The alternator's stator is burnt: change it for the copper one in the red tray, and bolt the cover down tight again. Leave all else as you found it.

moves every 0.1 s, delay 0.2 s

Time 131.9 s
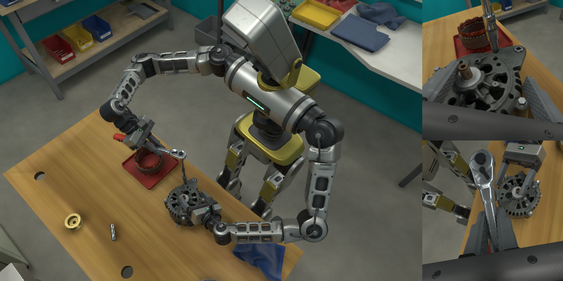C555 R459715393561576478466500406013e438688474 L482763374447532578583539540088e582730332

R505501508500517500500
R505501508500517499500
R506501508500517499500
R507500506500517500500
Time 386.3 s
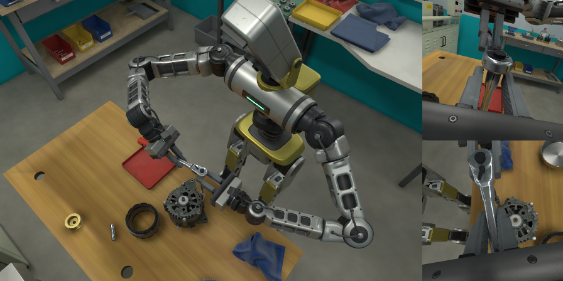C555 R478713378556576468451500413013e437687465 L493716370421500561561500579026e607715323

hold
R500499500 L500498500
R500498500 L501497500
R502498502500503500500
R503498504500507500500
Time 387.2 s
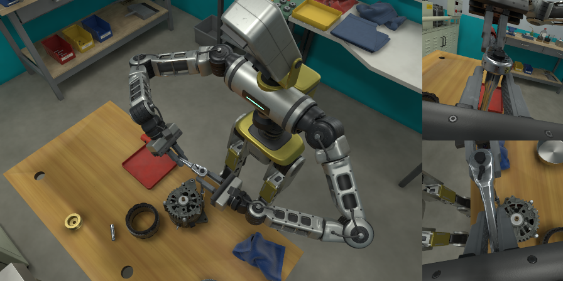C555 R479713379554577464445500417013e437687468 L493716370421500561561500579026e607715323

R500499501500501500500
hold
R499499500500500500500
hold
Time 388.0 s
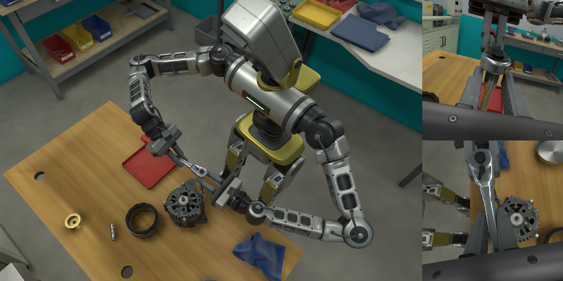C555 R479714379554576465445500417013e437687468 L493716370421500561561500579026e607716324

L501500499
R496500497500503500500 L502499502
R494501494500506501500 L502499506
R495500495500508501500 L493500513
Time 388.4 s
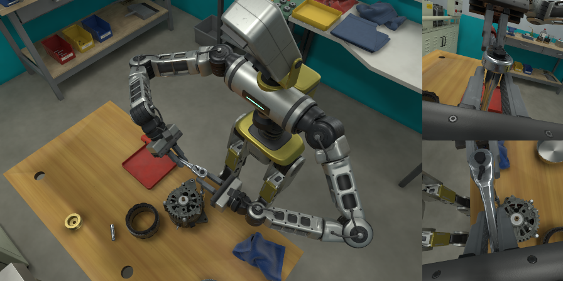C555 R479714378553577465445501417013e437687467 L493717370421500561561499579023e608716324

R497500497499510501500 L483501522
R498501497499510502500 L477501527
R499500497499506502500 L477502526
R503500503499500502500 L483500514
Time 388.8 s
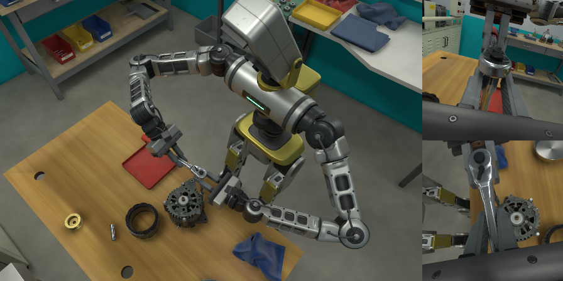C555 R479714379553577463441502419013e437687468 L489717372419500559559499581024e603717323

R507500509499496501500 L491499500
R507500510500495500500 L506499487
R506500507 L518500479
Re499497500 L524502474
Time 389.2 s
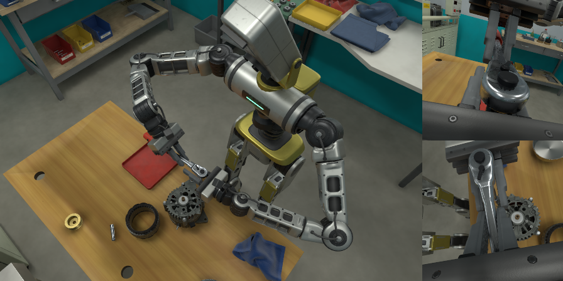C555 R480714380551577461440499420013e438687470 L482717378421500561561499579024e594718322

R503500504501496500500 L524502476
R498500497501500499500 L517500487
R492500490501504499500 L509498500
R492500490501505500500 L495499513
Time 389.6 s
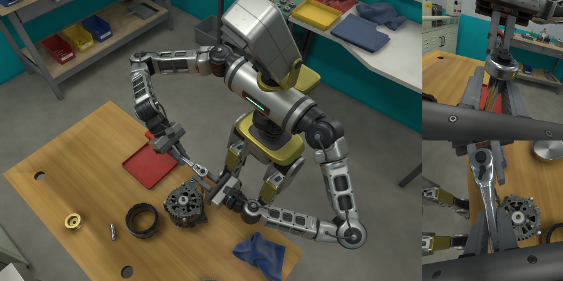C555 R480714380550577461440499420013e437686471 L490717372421499561561499579024e605717324

L483501521
L477501528
R498500496498504501500 L477501527
R503500502498500501500 L483500514
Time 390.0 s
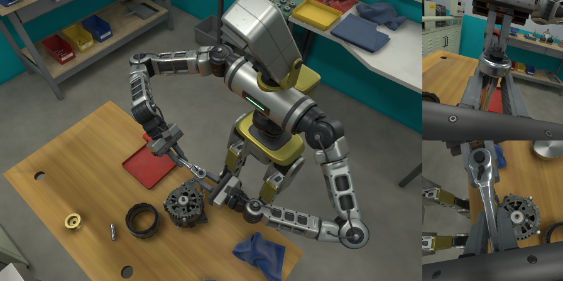C555 R479714379551577463439502421013e437686469 L489717372419500559559499581024e604718323

R508500509499496501500 L492498500
R508500509500495500500 L506499487
R506500507 L518500479e524494500
L524502474e531493502
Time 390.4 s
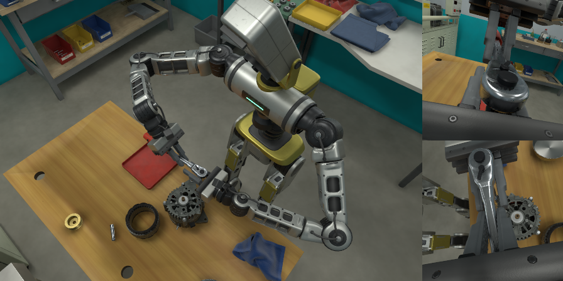C555 R480714380551577462440499420013e437686471 L482717378421500561561499579024e594719322

R504500504501496499500 L524502476
R498500497501500499500 L518500487
R493500490501504499500 L509499500
R493500490500505499500 L494499513
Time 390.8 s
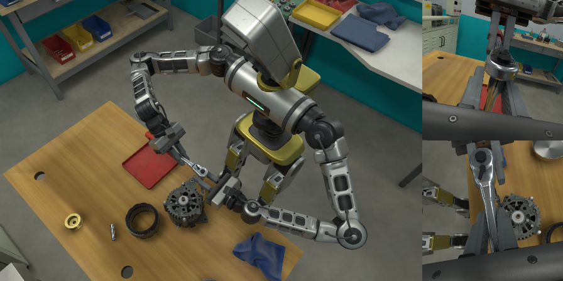C555 R480714381550577461440499420013e437686471 L490717372421499561561499579024e605717324

R495500493 L483501521
L477501527
R498500495499504501500 L477501526
R503500502499500501500 L483500515
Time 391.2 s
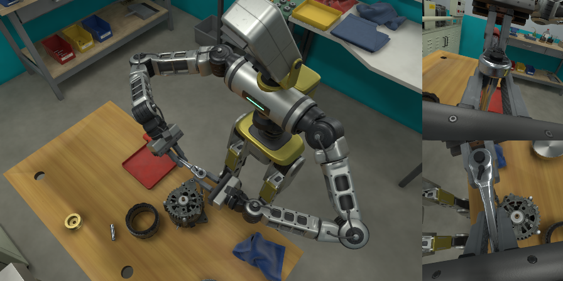C555 R479714379551577462439502421013e437686469 L489717372419500559559499581024e603717323

R508500509499496501500 L491499501
R508500510499495500500 L506499487
L518500479
R505500505 L524502474
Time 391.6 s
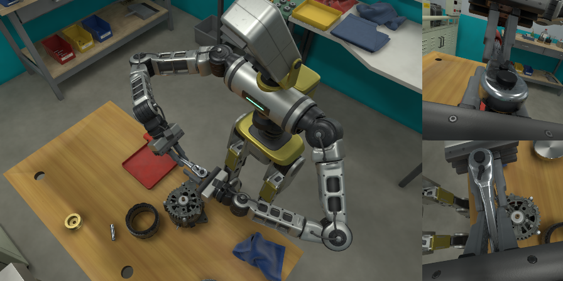C555 R479715380551577462440500420013e437686470 L481718378421499561561499579023e594719322

R504500503501496499500 L524502476
R498500497501500499500 L517500487
R493500490501504499500 L509498500
R493500490500505499500 L495499513
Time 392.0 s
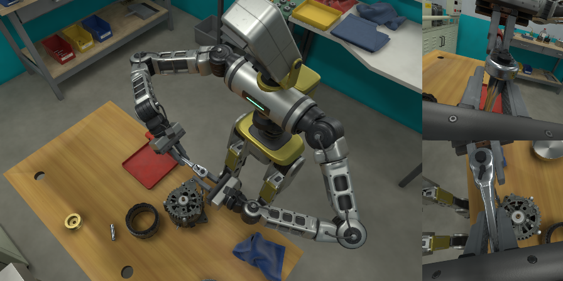C555 R480715380550577461440499420013e437686471 L491718371421499561561499579024e605718324

R495500493 L483501521
R496500494499505501500 L477501527
R497500495 L478501526
R500500498499503501500 L485500517
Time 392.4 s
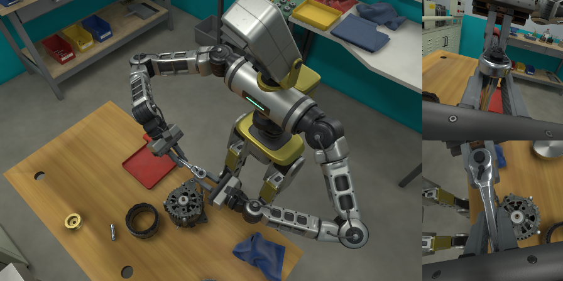C555 R479715379551577462439502421013e437687469 L489718372419500559559499581024e603718324

R503500502499501501500 L493500507
R502499502499500501500
L500500499
hold
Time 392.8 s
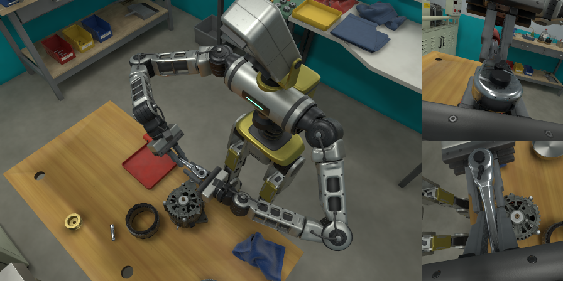C555 R479715379551577462439501421013e437687470 L482718378421499561561499579023e594719323

hold
R504500505500497499500 L498499497
R507499509500494500500 L498498494
R507499508 L507499487
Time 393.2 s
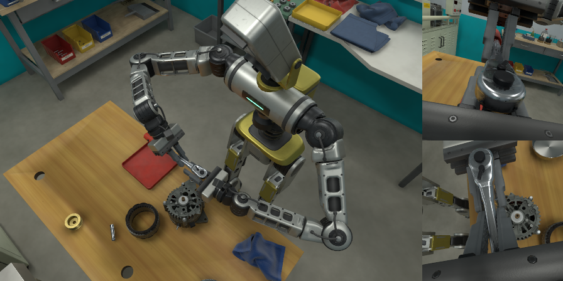C555 R479715380550577462439500420013e437687470 L482718378421500561561499579023e594719323

R507500507 L518500478
R506500506501494499500 L524501474e530492501
R504500504 L523501476e529492502
R497500496501500498500 L517500487
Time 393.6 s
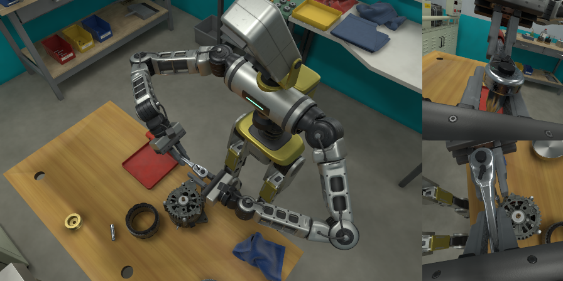C555 R480715381550578461439499420013e437687471 L487718374421499561561499579024e599719323

R491500489501506498500 L510499500
R492499489500506499500 L496499514
R494500492 L483500522
Re500497501 L478501528
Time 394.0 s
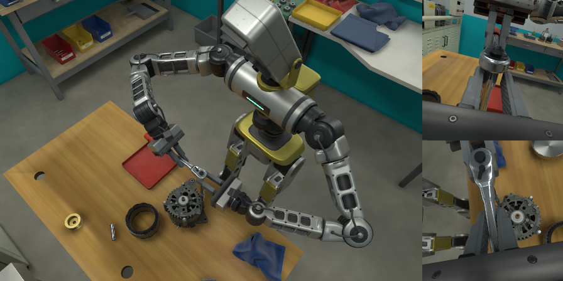C555 R479715379551577462439502421013e437687469 L492718370419500559559500581024e608716324

R497499495498505501500 L478501527
R503499503498500501500 L484500515
R509499511499495501500 L491499500
R509499511499495500500 L505499486
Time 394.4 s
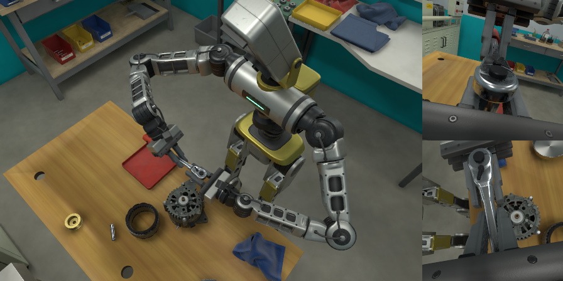C555 R479715379551577463440501420013e437686469 L482718378420499560560499580023e597719323

R507500508501495499500 L517500479
L523502474
R503501504501495499500 L524502474
R497500496501500499500 L518500486
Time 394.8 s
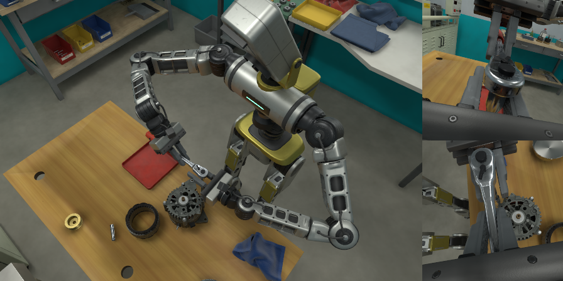C555 R480715381550577461440499420013e438686471 L487718374421499561561499579024e599719323

R491500489501505499500 L509498500
R491499488500506499500 L495499514
L483501522
L478501528
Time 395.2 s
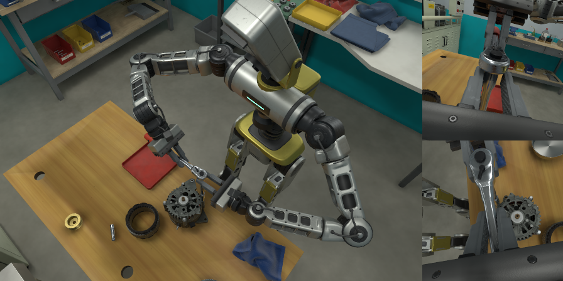C555 R479715379551577462439502421013e437687469 L492718370419500559559499581024e608717325

R498499495499505502500 L478501527
R503499503499500501500 L484500515
R509499511498495501500 L491499501
R510499511499494500500 L504499488
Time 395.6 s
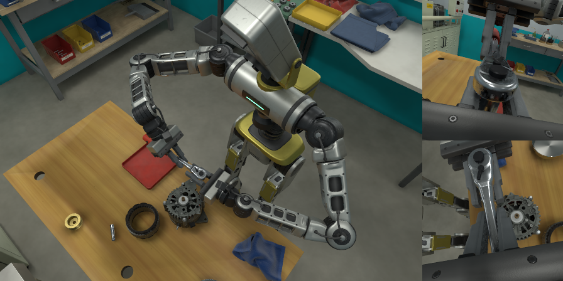C555 R479715379551577463440502420013e437687469 L483718377420499560560499580023e597719323

L517500479e523495499
R506500506e500500498 L523502473
R503501505501495499500e500499499 L524502474
R496501497502500499500e499498497 L519500486
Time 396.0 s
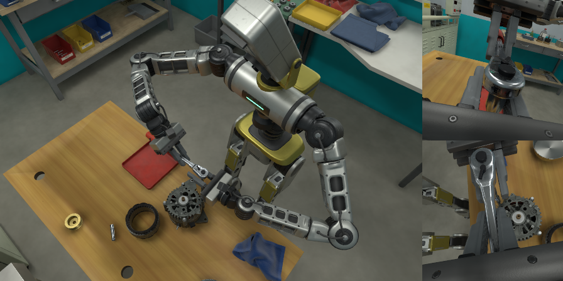C555 R481715380550577461440499420013e438687471 L487718374421499561561499579024e599719323

R490501489502506499500 L510498499
R490500489501506500500 L496499512
L484500522
L477501529
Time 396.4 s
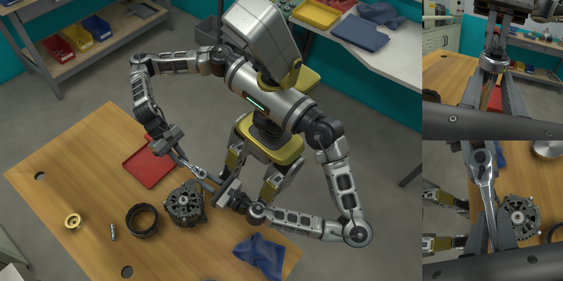C555 R479715379551577462439502421013e437686470 L492718370419500559559500581024e608717324

R497500495 L477501527
R504500503498500501500 L483499515
R510499511499495501500 L491498501
R510499511500494500500 L504499488
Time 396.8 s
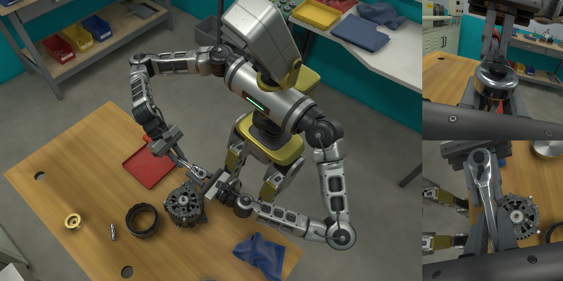C555 R479715379551577462439502421013e437686469 L484719376420500560560499580024e597719323

L517500479
L524502473
R504500505501494499500 L523502474
R500500502501497499500 L517501482
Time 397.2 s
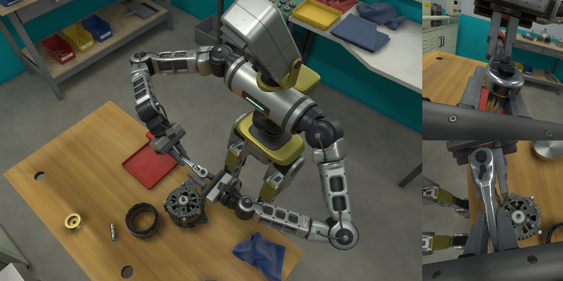C555 R481715381550577461440499420013e437686471 L487718374421499561561499579024e599719323

R497500498502500499500 L508499493
R497500497 L503499498
R498500498501500500500
hold
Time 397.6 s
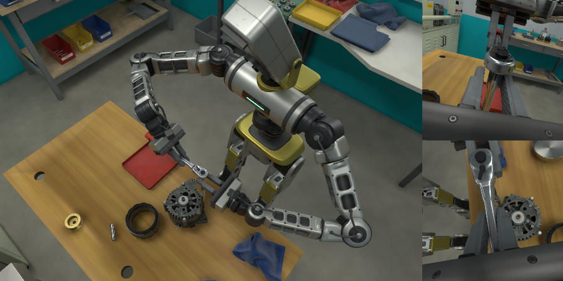C555 R480715380551577461440500420013e437686471 L493718370420500561561499580023e607717325

hold
R497500496500493501500
R495499493500486501500 L499499500
R496492494500489500500 L499492499
R498486498500496500500 L499486500
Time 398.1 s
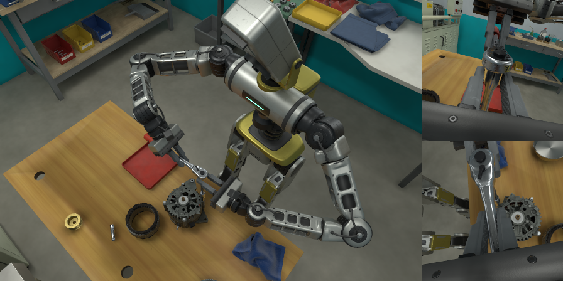C555 R479715379553577464443500418013e437687468 L493718370421500561561499579023e608717325

R495485502500496501500 L497487505
R490489503499492500500 L493491508
R484494503499487499500 L488495512
R480498505500484500500 L484499515
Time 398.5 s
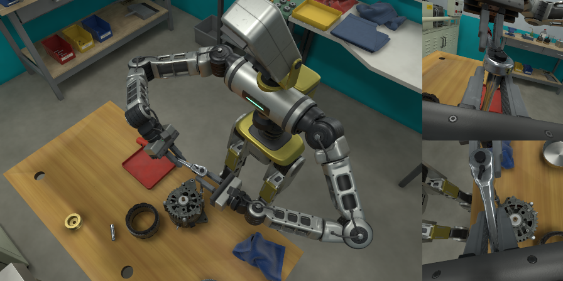C555 R477711378556578471454501411013e437685463 L492714370421500561561499579023e606715323

R479499506500483500500 L482500516
R479499505500483500500 L482500516
R479499505500482500500 L481500517
R479499506499482500500 L480500516
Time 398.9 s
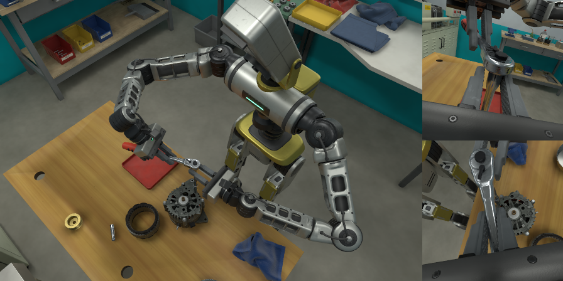C555 R471710380561577483472501404013e437685458 L486713375421500561561499579023e598716321

R480498506499484500500e502494486 L481500515
R482499505500486500500e502490487 L483500514
R488502503500490500500e501490490 L488503509
R493504501500495500500e500493494 L493505505
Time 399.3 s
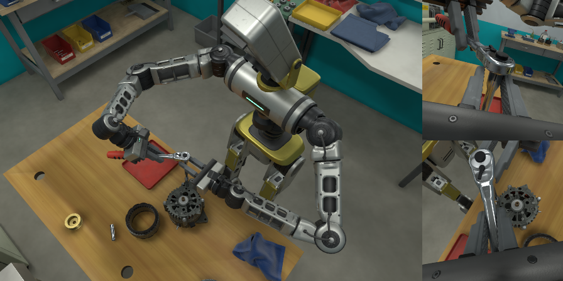C555 R461710382564577499499500400013e438684451 L478713383421499561561499579023e586715319

R497503501500498500500
L500501501
hold
hold
